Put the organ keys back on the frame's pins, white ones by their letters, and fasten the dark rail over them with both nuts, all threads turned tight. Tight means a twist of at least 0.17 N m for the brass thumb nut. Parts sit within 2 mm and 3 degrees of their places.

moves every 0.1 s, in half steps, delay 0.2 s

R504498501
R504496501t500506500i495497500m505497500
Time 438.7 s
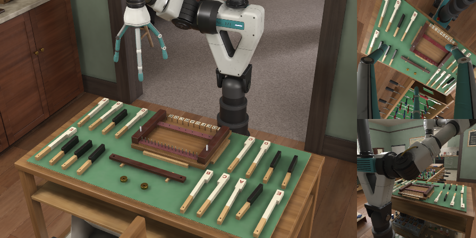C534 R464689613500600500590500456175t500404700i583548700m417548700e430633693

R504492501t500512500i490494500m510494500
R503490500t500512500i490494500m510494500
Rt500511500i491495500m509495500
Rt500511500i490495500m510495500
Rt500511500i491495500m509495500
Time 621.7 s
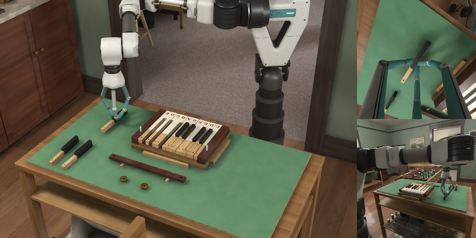C534 R434762648497600501588503453007t500486699i504506697m494506697e455673737

R571404457502498501500
R596432439502498501500
R612462430i491486494m509489495
R621484425
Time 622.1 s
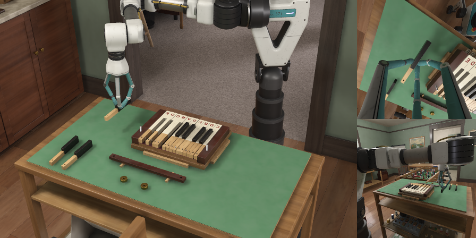C534 R440747644496600501588504453007t500486699i504506697m494506697e455673735

R625494422
R627496422502498501500
R629498421
R629498421
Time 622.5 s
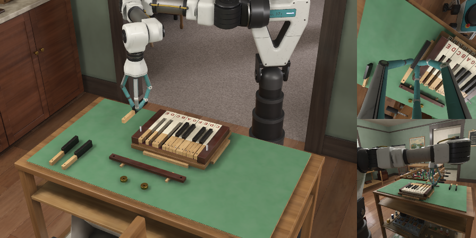C534 R458744632496600503588505453007t500485699i504505697m495505697e451674724

R625498424m508489496
R615500431
R601506440
R573518459500500500500
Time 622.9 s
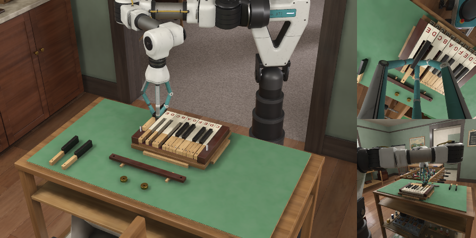C534 R477744620495600504589506454007t500485699i504505697m494505697e448676705

R547530475
R524528489
R510520497i492486495m507489496
R504510501
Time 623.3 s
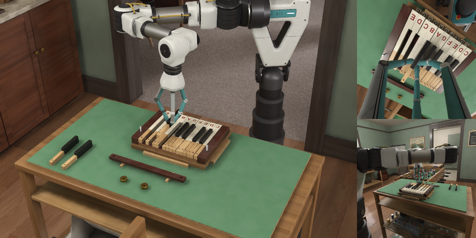C534 R488747613495600504589507454007t500485699i504505697m494505697e449678691

hold
hold
hold
hold
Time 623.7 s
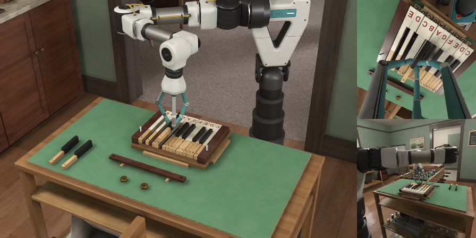C534 R489749612495600504589506454007t500485699i504505697m494505697e449679690

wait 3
R501496504
Ri493485495m506489496
hold
hold
R502498501
R503502503
R503508503500498500500
R504512505
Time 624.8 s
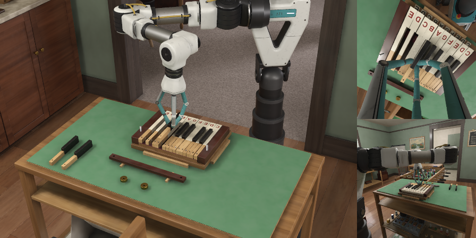C534 R489749612495600504589506454007t500485699i504505697m494504697e449679690

R503512503
R503512503
R503512503i494485495m505489497
R502514501
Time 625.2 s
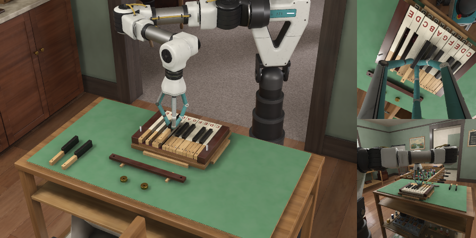C534 R489751613495600504589506455007t500485699i504505697m494504697e449679691

R502514501
R502514501
R502514501
R502496501
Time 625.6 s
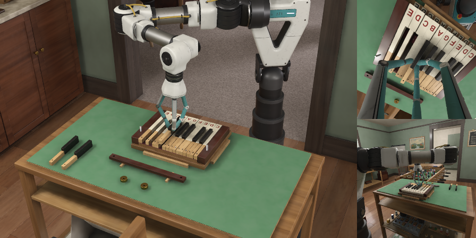C534 R489753613495600504589506455007t500484699i504504697m494504697e449679691

hold
R501496502
hold
Rm504489496
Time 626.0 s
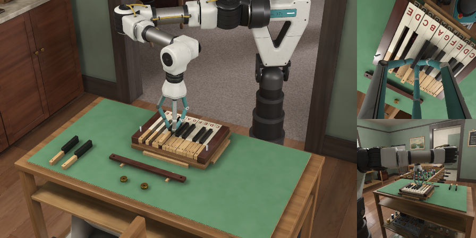C534 R489754612495600504589506455006t500484699i505504697m494504697e449679690

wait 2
R503496503
hold
R502496501498502501500
R504496501498504501500
R504500501t500517494i494486495m503488496
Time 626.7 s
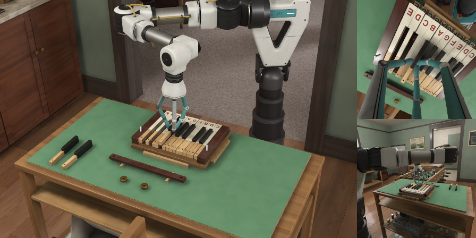C534 R489754613495600504589506455007t500484699i504504697m494504697e449679691

R504506501500502500500t500517495i487491494m511493495
R502510501
R502512501
R503512503t500515495i488489494m511490494
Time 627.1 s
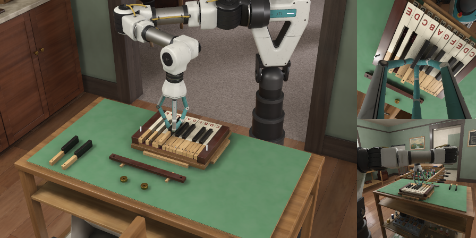C534 R489754612495600503588506454006t500484699i504504697m494504697e449679691

R503510503
hold
hold
hold
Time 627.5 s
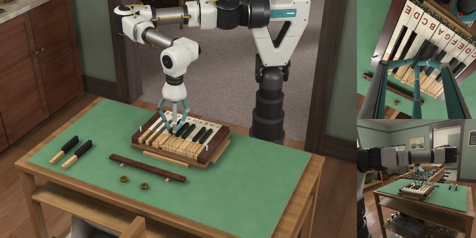C534 R489756612495600503588506454007t500485699i504506697m495505697e449680690

Rt500510497i492492496m507493496
R502498501t500502499i498498499m502498499
R502496501t500499500i501500500m499500500
Rt500499500i501501500m499501500
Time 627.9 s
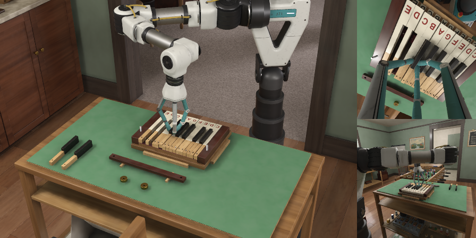C534 R489756612495600503588506454007t500485699i504506697m494506697e449680690

R501492502t500499500i502501500m498501500
R501490502t500498500i502501500m498501500
R502484501t500495500i508503501m493503501
R503478503i510503501m492503501
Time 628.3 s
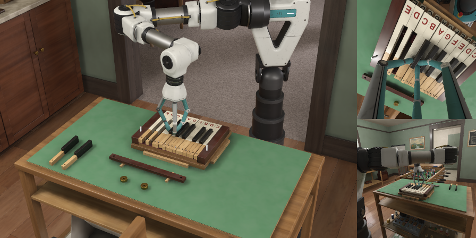C534 R489756612495600503588506454012t500482699i506507698m493507697e449680690

R503476503t500499500i508502501m493502501
R503476503i505501501m496501501
R502482501
R502486501
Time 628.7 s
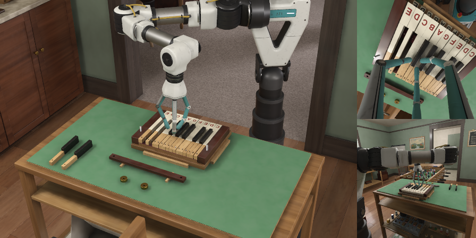C534 R489753612495600503588506454026t500479699i516510699m484510698e449679690

hold
Rm499500500
hold
R502496501
